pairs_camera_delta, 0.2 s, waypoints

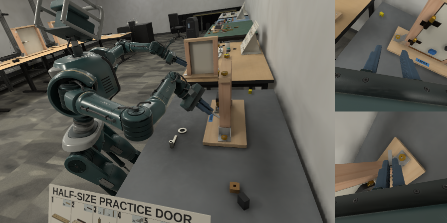R 179 -3 857, 78 58 24, -53 81 -24, 7. L 107 -296 1238, 89 41 19, -3 48 -88, 39. Base. Camera 1378, -14 -87 -48

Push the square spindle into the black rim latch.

R: position x=-9 y=-25 z=+49 rotation rx=-13.0 ry=-0.1 rz=-8.5 grip=-7 | L: position x=+0 y=+0 z=+0 | base forward=+0 left=+0 turn_left=+0.0
